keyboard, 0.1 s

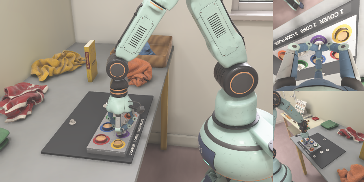R -72 590 889, 0 100 0, -91 0 -42, 1, tips 0 -9 132, 8 7 133, -5 3 131. Base. Camera 633, -1 44 90, 100 3 0

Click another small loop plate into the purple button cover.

> f1 x1
